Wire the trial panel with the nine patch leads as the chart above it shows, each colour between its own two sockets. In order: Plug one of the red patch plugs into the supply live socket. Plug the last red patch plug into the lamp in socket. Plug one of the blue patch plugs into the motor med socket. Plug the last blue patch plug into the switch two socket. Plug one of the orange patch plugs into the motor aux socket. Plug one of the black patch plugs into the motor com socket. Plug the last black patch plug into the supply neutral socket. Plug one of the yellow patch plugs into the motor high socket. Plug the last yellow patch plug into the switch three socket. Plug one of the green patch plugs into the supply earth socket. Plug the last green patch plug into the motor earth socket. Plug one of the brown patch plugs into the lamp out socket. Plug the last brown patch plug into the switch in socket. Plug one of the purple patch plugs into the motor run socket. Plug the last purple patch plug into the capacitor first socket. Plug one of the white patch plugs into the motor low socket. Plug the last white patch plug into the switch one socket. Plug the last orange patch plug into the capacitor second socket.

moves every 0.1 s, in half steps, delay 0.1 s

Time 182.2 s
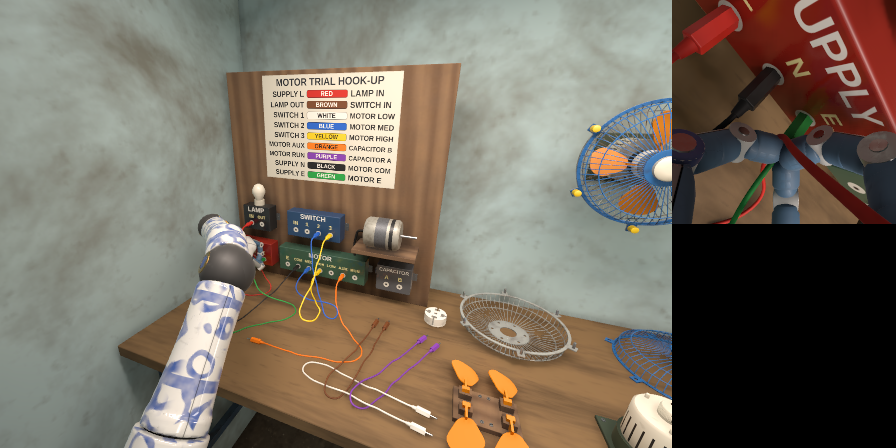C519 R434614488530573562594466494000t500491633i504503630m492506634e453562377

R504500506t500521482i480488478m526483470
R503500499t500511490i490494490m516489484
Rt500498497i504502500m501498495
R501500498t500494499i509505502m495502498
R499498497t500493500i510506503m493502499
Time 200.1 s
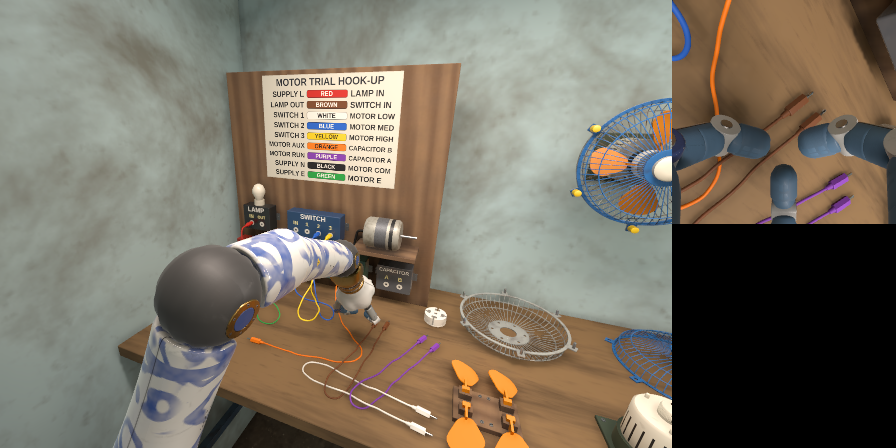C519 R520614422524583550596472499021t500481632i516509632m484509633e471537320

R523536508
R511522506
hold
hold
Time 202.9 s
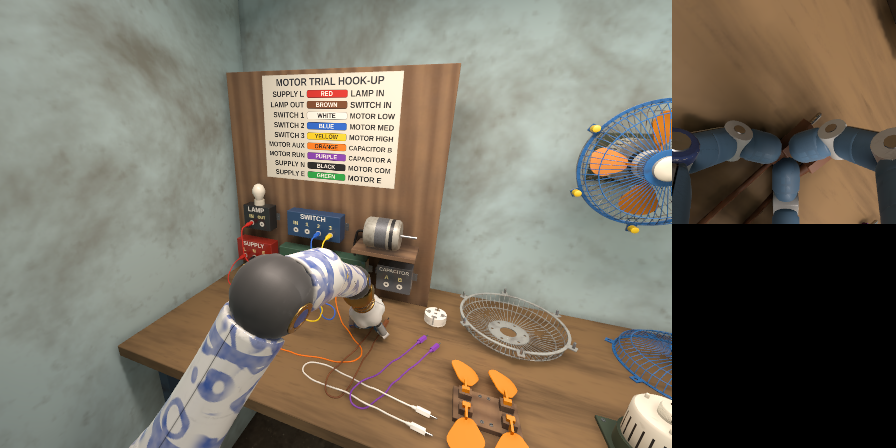C519 R528631432527582550596471495007t500489632i510506632m490507633e483545332

R502504501
R502500501
R501496503
R499490502t500504498i497499499e506502494
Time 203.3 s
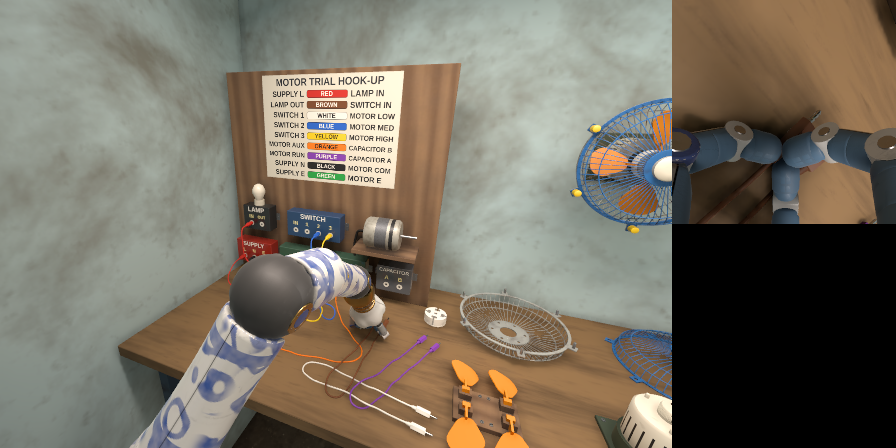C519 R528631431527583550596472495004t500489632i507504630m491507633e483545332

R500480500t500503498i498500500
R501472498i500500501m503497498
R499464502t500502499
R500462500
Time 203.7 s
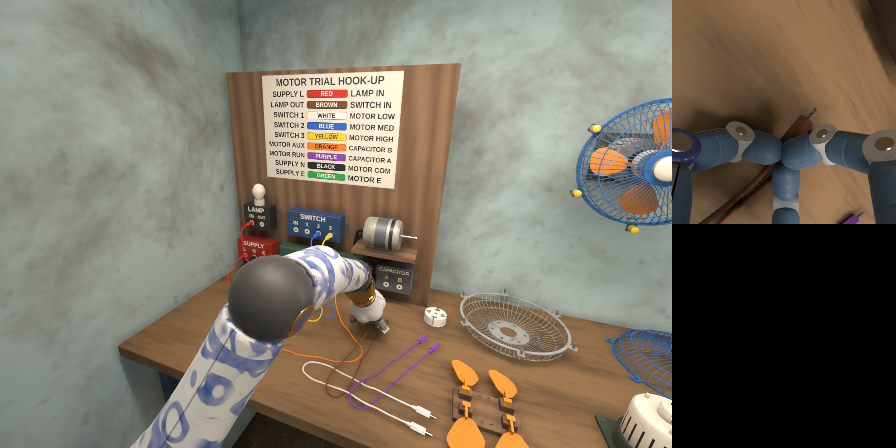C519 R528627432527583550596472495002t500490632i506503630m491506632e484544330

R500476500
R500490500
hold
hold
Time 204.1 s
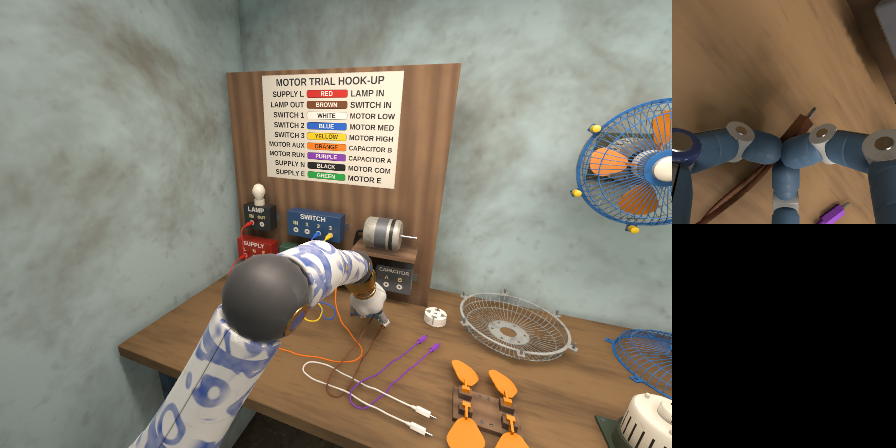C519 R528622432527583550596472495002t500490632i506503630m491506632e482543329

R495480490497502501500t500504498i498499500m504496497
R490458480497504501500i497499499m505496496
R487440470497506501500
R486432468497506501500t500505497
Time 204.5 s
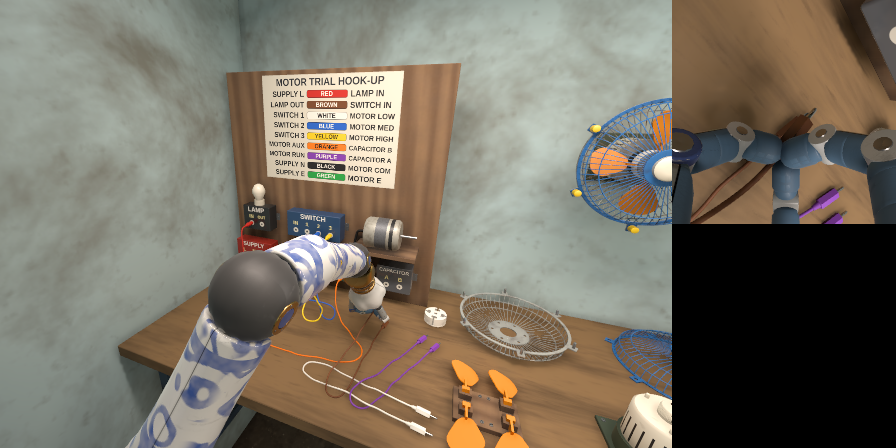C519 R527616429527583548596472494002t500490633i505503630m491506633e480542327

R483422464497508501500i497498498m506495495
R482412460497508501500m507494495e446476471
R481406457499508502500t500506496i496497497m508494494
R479402455500508500500i495497497
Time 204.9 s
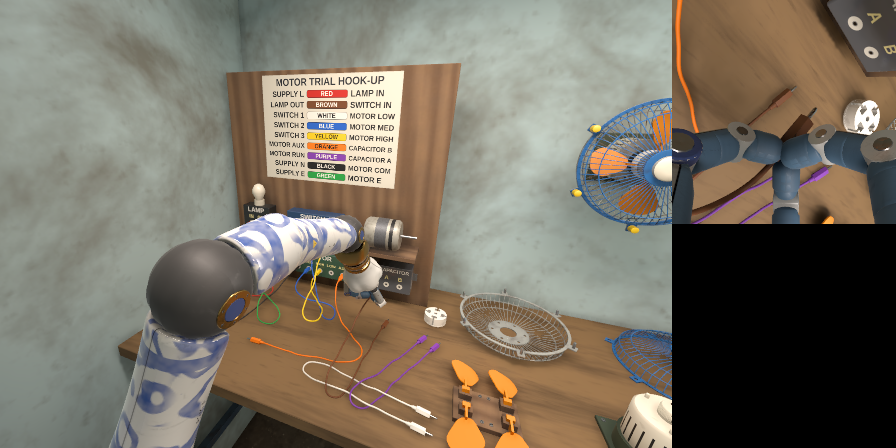C519 R524599421530584546596473489002t500490633i505503630m492506633e469536321

R477404456501506498500t500507496
R477404456503506499500
R477400456505508498500
R476400460506508496500
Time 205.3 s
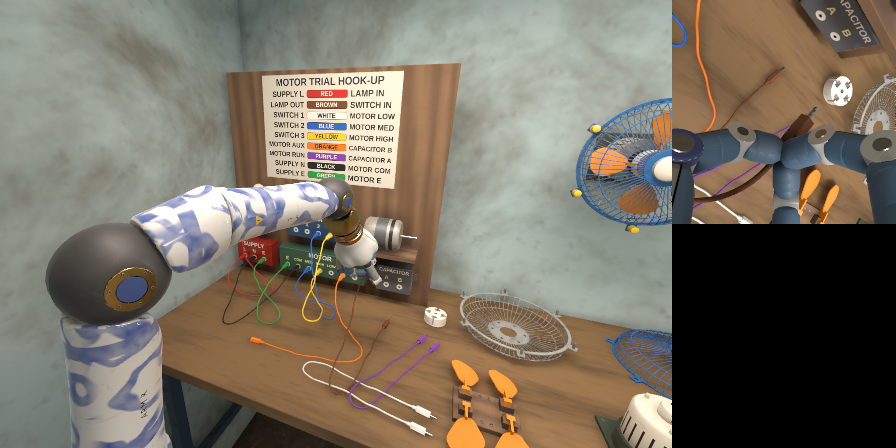C519 R519578411533583546594472483001t500491633i505503630m492507633e448532320

R476400460509506492500
R476398458511506491500i495497496m509493493
R478398459512508489500e442510508
R479398461512508489500e454510505
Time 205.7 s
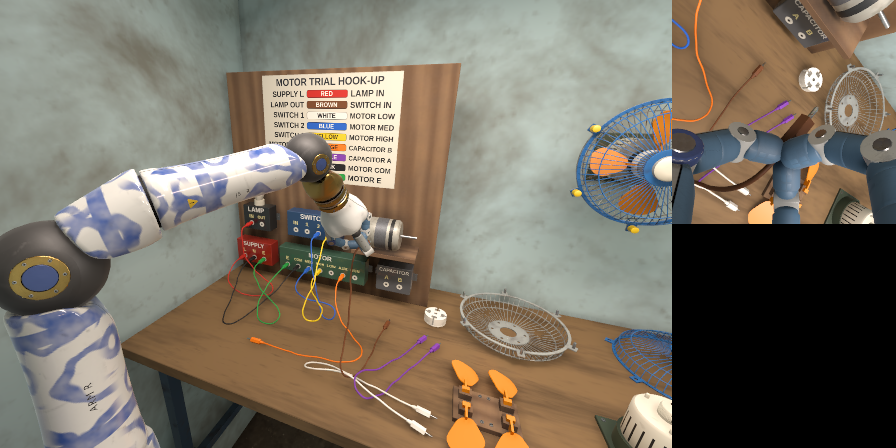C519 R514556403540577550592468476001t500491633i505503630m492507633e429533324

R479398461515506488500e460510501
R479396461517506487500e465508498
R481398464518508483500
R481398468519508481500
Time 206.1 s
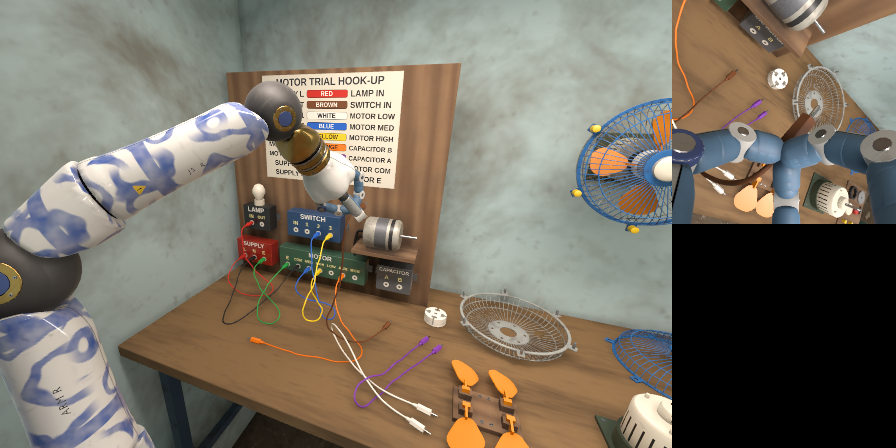C519 R511537395548569555588464469001t500491633i505503630m492507633e420535325

R483398469522506480500
R484398471524506479500
R486398474525508477500
R486400478526508473500e478508503
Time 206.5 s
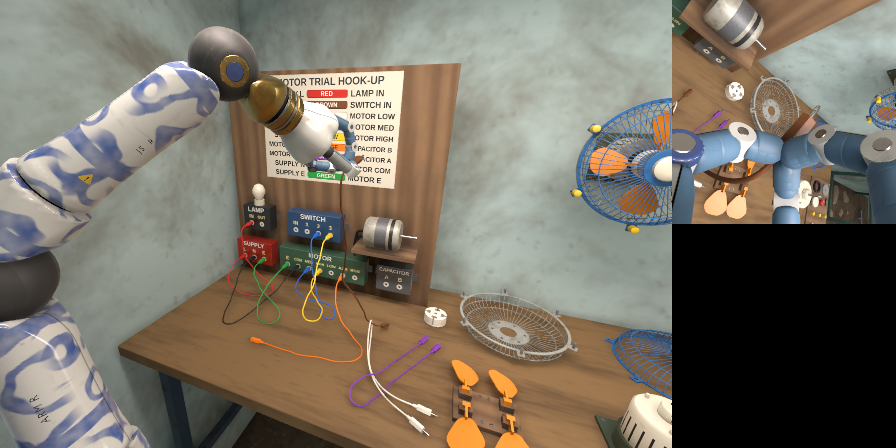C519 R507512388561549562579456457001t500491633i505503630m492507633e415536323

R489406483524508472500e479510506
R492414487524506474500e484506503
R495426490521506475500
R496438492518506479500
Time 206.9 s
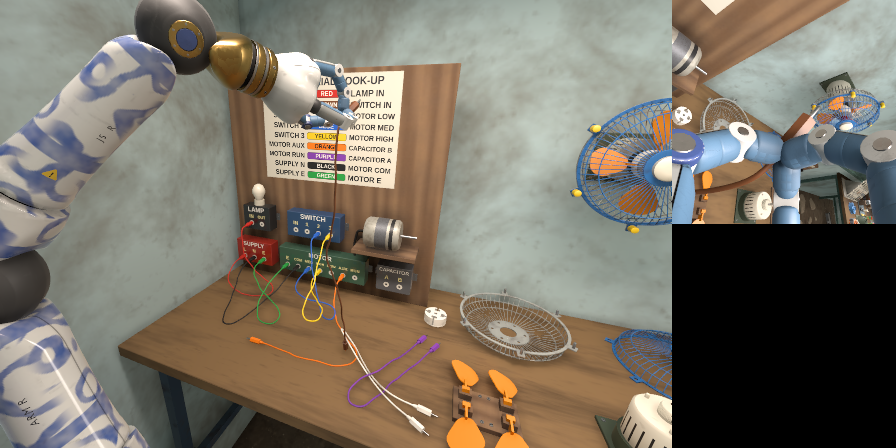C519 R505492385571525565568451445001t500491633i505503630m492507633e411538323

R498450499517504482500
R501460498513504486500
R500476500507502492500
hold
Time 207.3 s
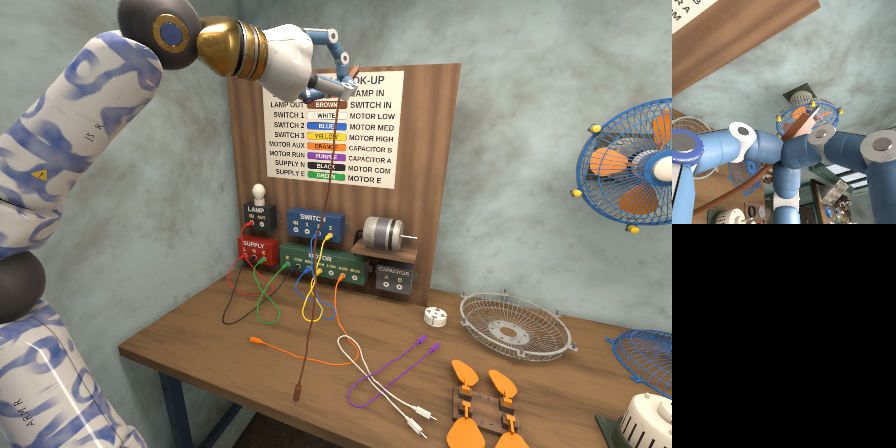C519 R505481384576510565560450438001t500491633i505503630m492507633e410538324

R502500501501500498500
hold
hold
hold
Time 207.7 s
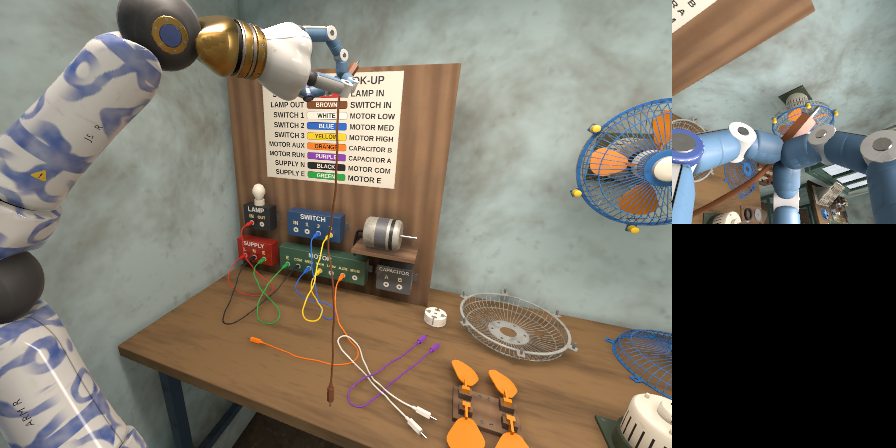C519 R504481384576509565560450437001t500491633i505503630m492507633e409538324

hold
hold
hold
hold
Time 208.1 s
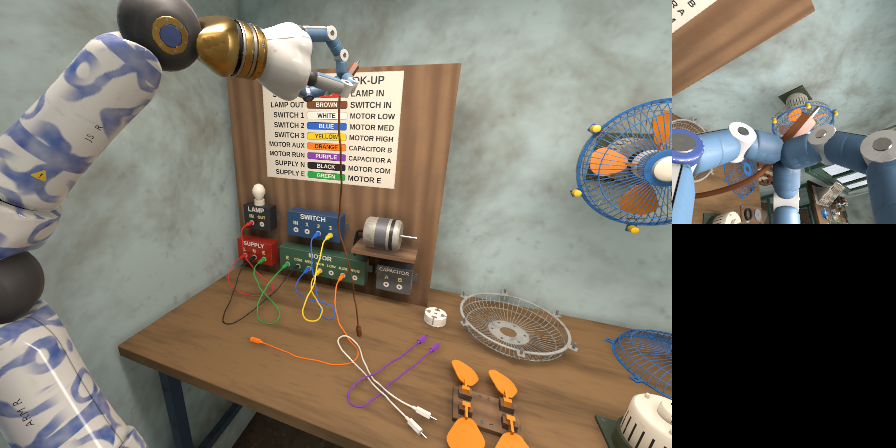C519 R505481384576509565560450437001t500491633i505503630m492507633e409538324

hold
hold
hold
hold
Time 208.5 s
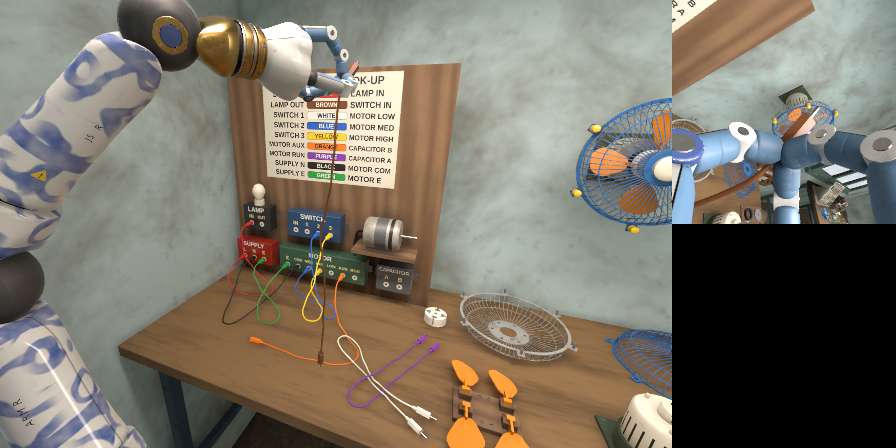C519 R505481384576509565560450437001t500491633i505503630m492507633e409538324

hold
hold
hold
hold
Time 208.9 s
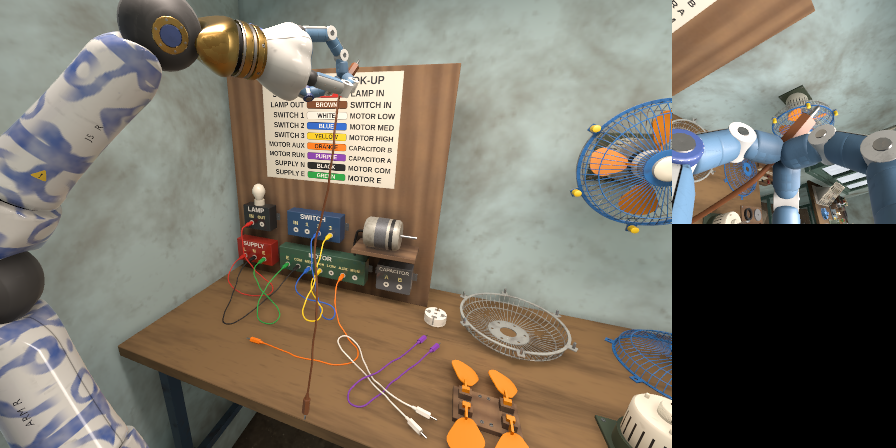C519 R505481384576509565560450437001t500491633i505503630m492507633e409538324

hold
hold
hold
hold
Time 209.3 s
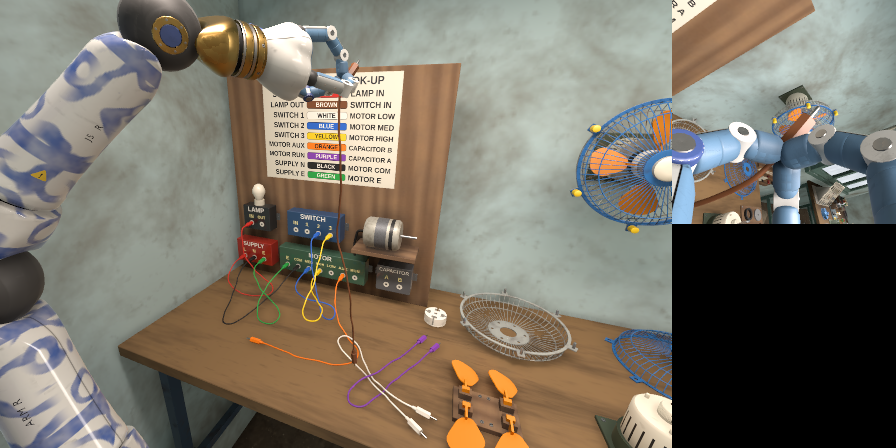C519 R505481384576509565560450437001t500491633i505503630m492507633e409538324

hold
hold
hold
hold
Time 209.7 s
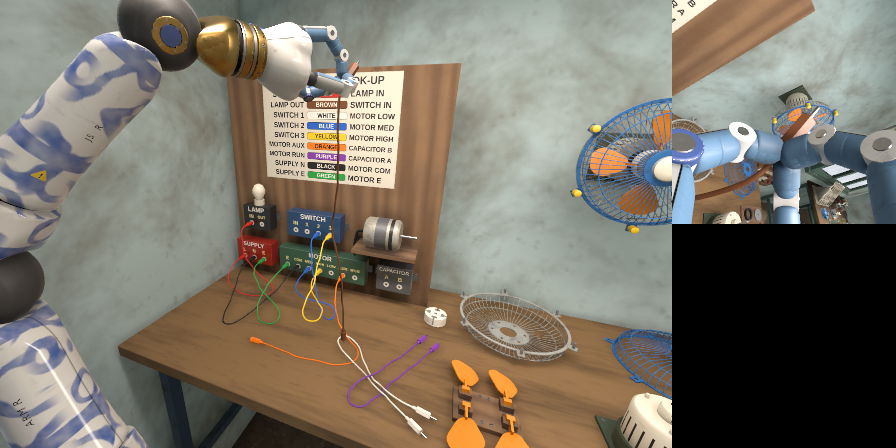C519 R505481384576509565560450437001t500491633i505503630m492507633e409538324

hold
hold
hold
hold
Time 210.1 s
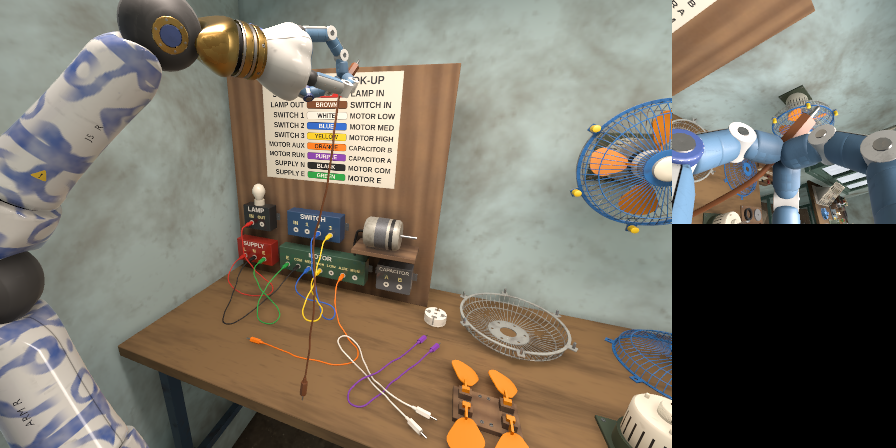C519 R505481384576509565560450437001t500491633i505503630m492507633e409538324

hold
hold
hold
hold
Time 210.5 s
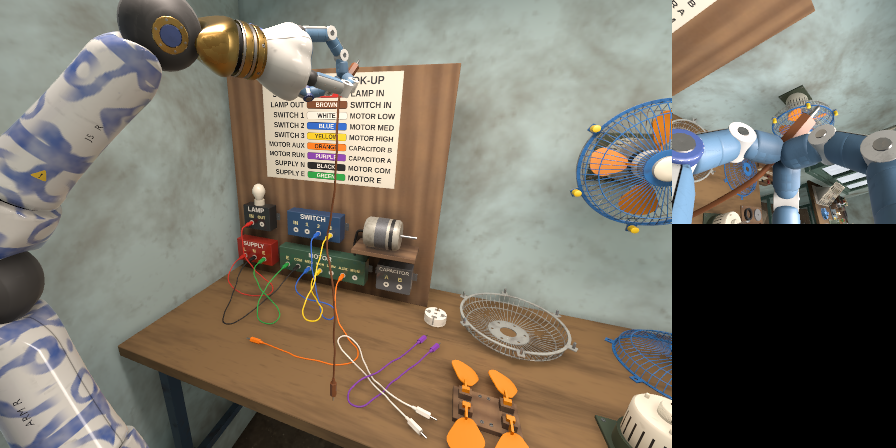C519 R505481384576509565560450437001t500491633i505503630m492507633e409538324

hold
hold
hold
hold
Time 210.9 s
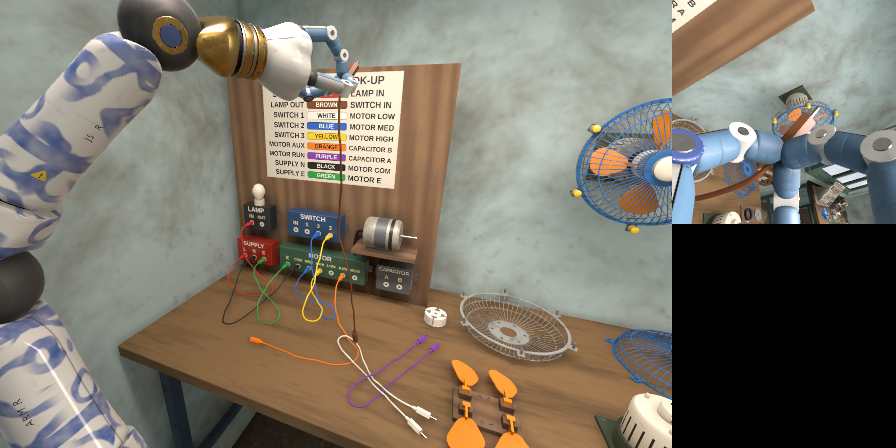C519 R505481384576509565560450437001t500491633i505503630m492507633e409538324

hold
hold
hold
hold
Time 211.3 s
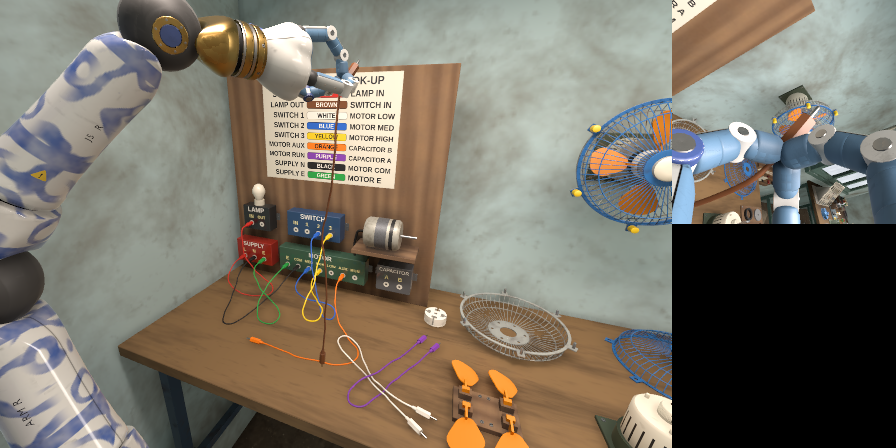C519 R505481384576509565560450437001t500491633i505503630m492507633e409538324

hold
hold
hold
hold
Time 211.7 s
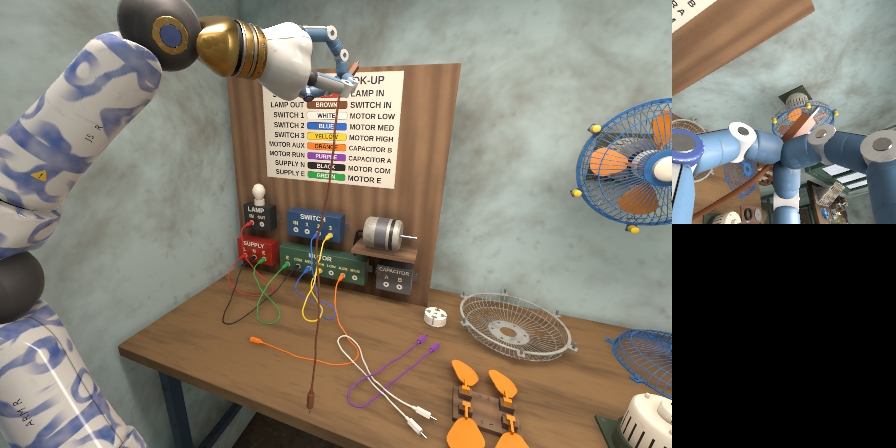C519 R505481384576509565560450437001t500491633i505503630m492507633e409538324

hold
hold
hold
hold
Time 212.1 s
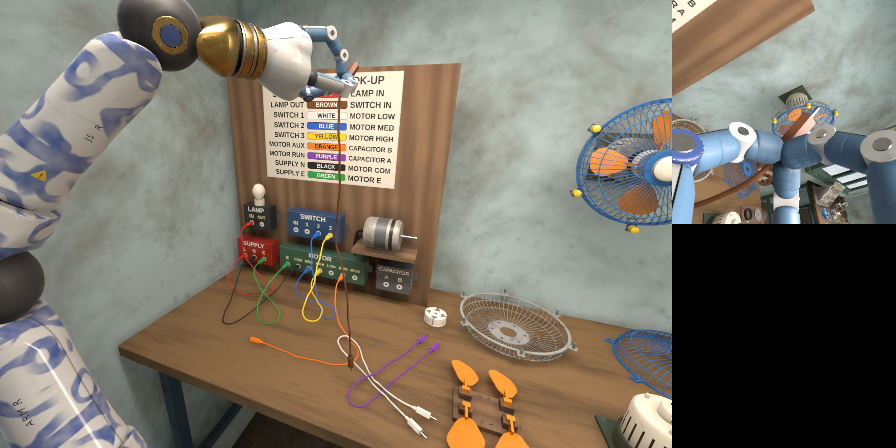C519 R505481384576509565560450437001t500491633i505503630m492507633e409538324

hold
hold
hold
hold
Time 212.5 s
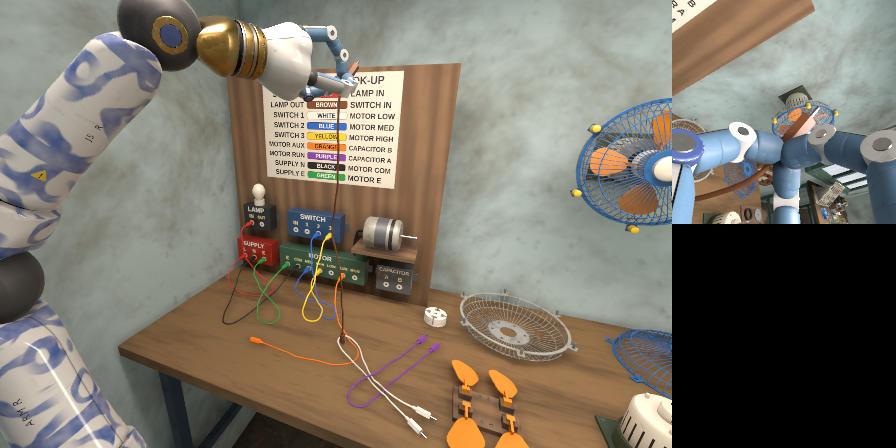C519 R505481384576509565560450437001t500491633i505503630m492507633e409538324

hold
hold
hold
hold
